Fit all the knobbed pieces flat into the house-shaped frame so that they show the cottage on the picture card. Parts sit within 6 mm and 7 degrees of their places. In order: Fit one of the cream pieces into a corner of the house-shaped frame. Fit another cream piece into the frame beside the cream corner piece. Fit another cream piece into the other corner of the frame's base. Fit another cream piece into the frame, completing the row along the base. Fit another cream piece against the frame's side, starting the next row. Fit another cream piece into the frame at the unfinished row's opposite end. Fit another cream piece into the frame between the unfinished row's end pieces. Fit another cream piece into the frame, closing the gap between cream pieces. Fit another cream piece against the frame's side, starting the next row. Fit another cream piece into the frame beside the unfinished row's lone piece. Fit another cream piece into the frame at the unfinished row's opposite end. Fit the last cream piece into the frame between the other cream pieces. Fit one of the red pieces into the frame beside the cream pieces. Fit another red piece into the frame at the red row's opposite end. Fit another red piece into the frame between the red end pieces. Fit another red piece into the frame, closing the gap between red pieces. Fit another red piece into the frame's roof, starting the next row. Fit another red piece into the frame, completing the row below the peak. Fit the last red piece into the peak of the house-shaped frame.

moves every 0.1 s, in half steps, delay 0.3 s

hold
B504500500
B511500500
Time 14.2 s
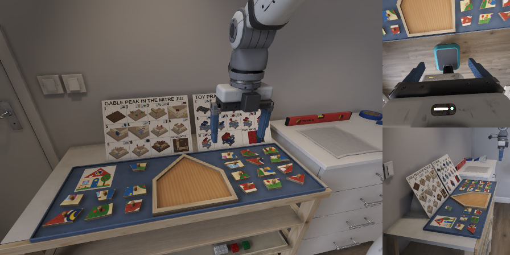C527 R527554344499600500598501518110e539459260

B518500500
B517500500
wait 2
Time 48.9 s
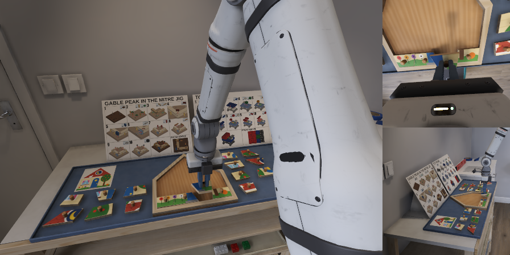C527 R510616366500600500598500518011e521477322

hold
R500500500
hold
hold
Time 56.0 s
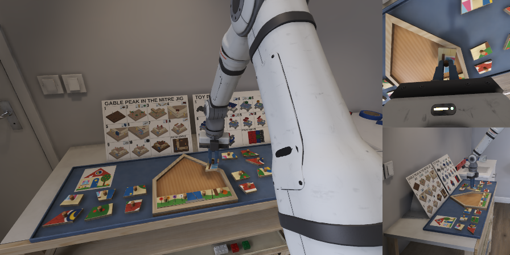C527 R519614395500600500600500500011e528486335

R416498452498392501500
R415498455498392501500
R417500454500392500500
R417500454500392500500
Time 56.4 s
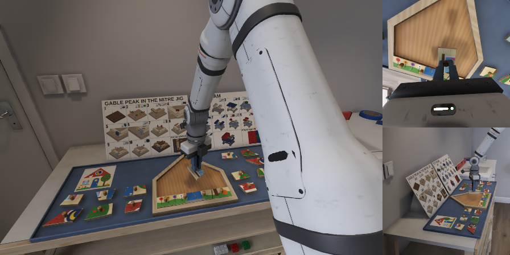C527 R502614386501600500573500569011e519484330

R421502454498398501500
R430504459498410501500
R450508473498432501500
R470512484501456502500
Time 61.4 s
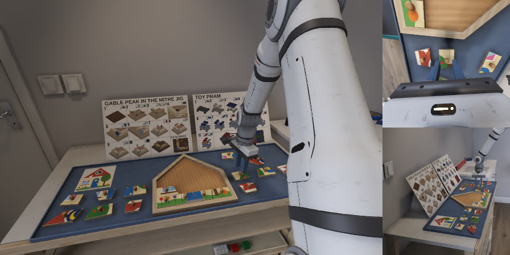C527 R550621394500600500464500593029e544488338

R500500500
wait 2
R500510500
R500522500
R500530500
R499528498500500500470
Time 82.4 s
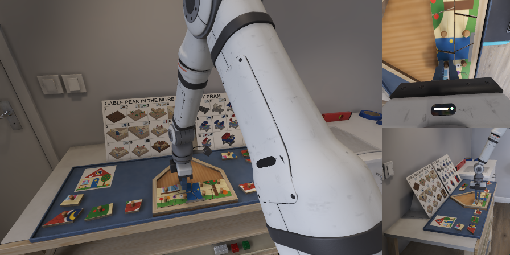C527 R491625374500600500521500402011e510487330

hold
R500502500500502500514
R500502500500502500510
hold
hold
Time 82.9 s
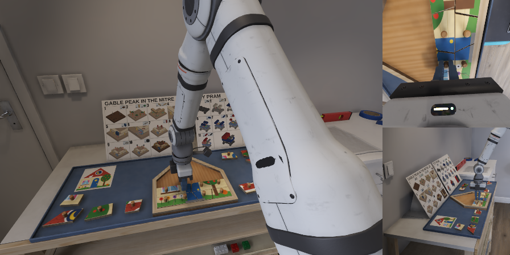C527 R491626374500600500521500402011e509487331

hold
hold
R500492500500500500509
R500480500
R486468497
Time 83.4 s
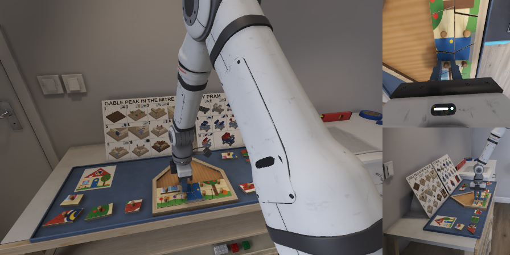C527 R491626374500600500520500402021e509488331

R461460494
R428466492
R402482492
R388496489
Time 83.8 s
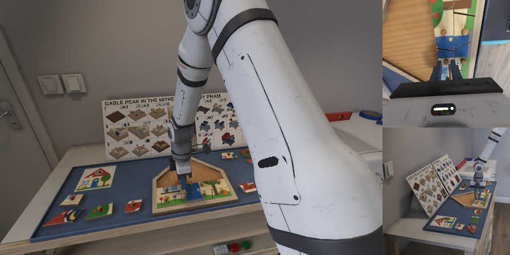C527 R488620374500600500520500402021e509485327

R383500489
R383500487
R383500487
R383500489
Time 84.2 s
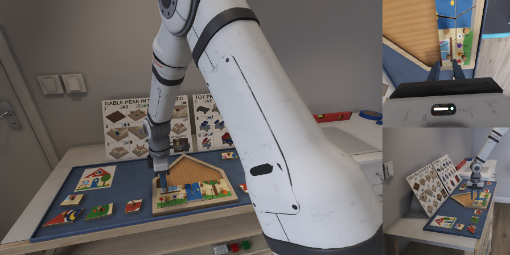C527 R470618372501600500520499402030e501486325

R383500489
R383500489501500502500
R383502487
R383502489
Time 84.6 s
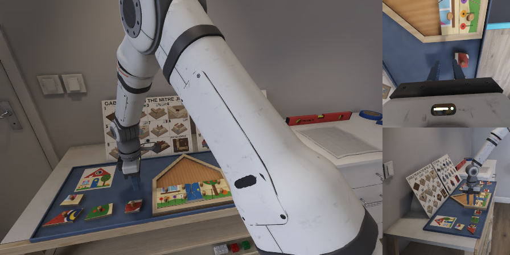C527 R447618370501600500520499402030e489491322

R385500488
R383500489
R383500487
R388502489
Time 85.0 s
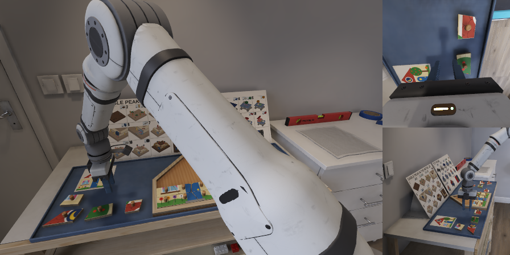C527 R423618368501600500520500402030e477500320

R397506490
R419510492
R450514494
R478512498
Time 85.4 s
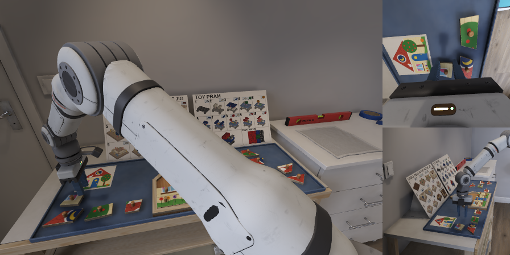C527 R398618365501600499520499402030e463515318

R491508499
hold
hold
hold
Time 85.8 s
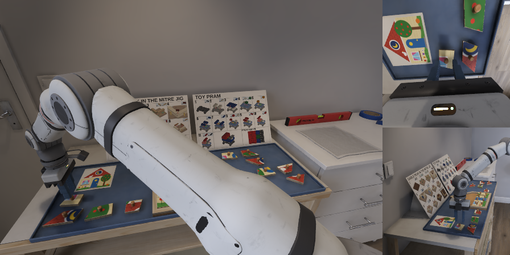C527 R391621365500600500520499402030e460522318

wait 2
R500510500
R500520500
R500528500
R500528500500500500470
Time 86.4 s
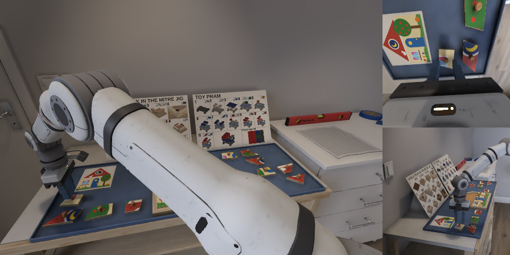C527 R391621365500600500520500402030e459522318

R500520500
R500510500
hold
hold
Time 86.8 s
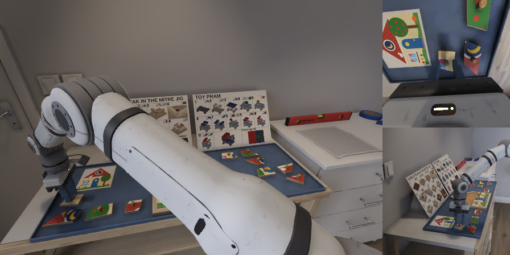C527 R391626365500600499520499402029e458526318

hold
hold
hold
R500488500
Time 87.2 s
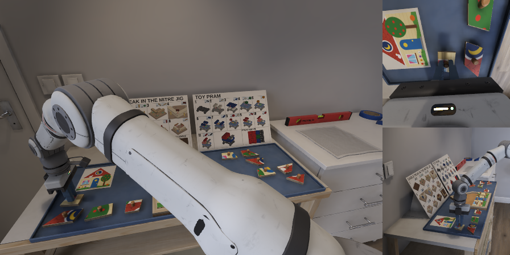C527 R391627365500600500520500402011e458526318

R503472501
R512448504500496500500
R528436506500486500500
R556444512500456500500
R580464517499426498500
R590484520499406498500
